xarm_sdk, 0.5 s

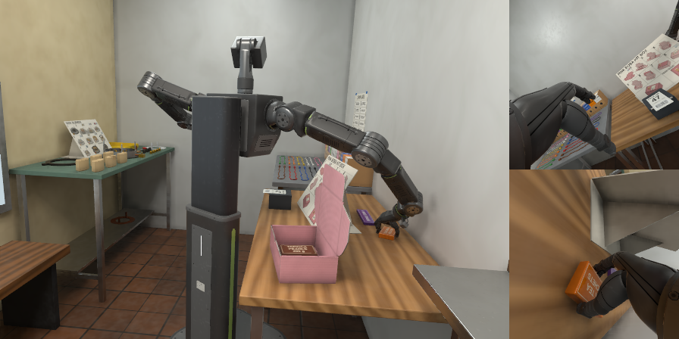R 375 -509 18, 47 0 -88, 0 100 0, 60, tips 13 4 104, 20 79 107, 5 75 105, -8 34 55, -18 33 50. L 285 378 317, 41 -40 -82, -58 58 -57, 81, tips 13 7 104, 20 -86 105, 5 -86 105, -8 -34 56, -18 -33 50. Base. Camera -998 -930 503, 76 62 -19, 64 -77 4
right.set_servo_cartesian([374.6, -509.3, 17.6, -180.0, 28.1, 179.9])
right.set_gripper_position(631)
right.move_thumb(13.0, 4.4, 104.4)
right.move_index(19.6, 79.0, 107.2)
right.move_middle(5.0, 74.6, 105.4)
right.move_ring(-8.4, 33.9, 55.5)
right.move_little(-18.2, 32.7, 50.1)
left.set_servo_cartesian([285.0, 377.7, 316.8, -145.0, -0.1, -134.7])
left.set_gripper_position(849)
left.move_thumb(12.8, 7.2, 104.3)
left.move_index(20.0, -86.2, 105.2)
left.move_middle(5.2, -85.7, 104.9)
left.move_ring(-8.4, -33.9, 55.6)
left.move_little(-17.6, -33.1, 49.7)
base.move(0.0, 0.0, 0.0)

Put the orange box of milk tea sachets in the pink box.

right.set_servo_cartesian([374.5, -509.4, 17.6, -180.0, 28.1, 179.9])
right.set_gripper_position(443)
right.move_thumb(13.1, 18.8, 104.4)
right.move_index(19.6, 79.1, 107.0)
right.move_middle(5.0, 66.6, 104.3)
right.move_ring(-8.4, 33.9, 52.2)
right.move_little(-17.0, 32.7, 47.7)
left.set_servo_cartesian([285.0, 377.7, 316.8, -145.0, 0.0, -134.7])
left.set_gripper_position(848)
left.move_thumb(13.0, 7.3, 104.5)
left.move_index(19.9, -86.3, 105.8)
left.move_little(-17.3, -33.2, 49.8)
base.move(-0.3, 0.0, 0.0)
